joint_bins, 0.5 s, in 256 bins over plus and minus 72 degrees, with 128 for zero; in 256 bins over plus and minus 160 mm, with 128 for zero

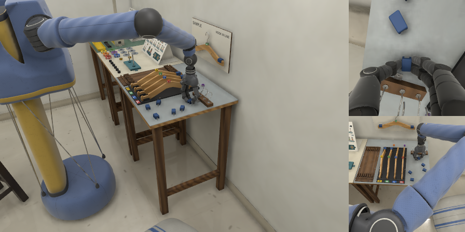R joints 104 44 -127 94 -62 8 30, 797 -379 843, -1 0 -100, -32 95 0, 21, tips 0 -23 177, 15 20 178, -15 20 179. Torso joints 710. Base. Camera 152 -1672 1651, 32 78 -54, 91 -40 -4

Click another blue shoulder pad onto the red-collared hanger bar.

131 129 129 130 125 129 128 6 128 139 123 128 120 124 128 120 124 128 128 128 128
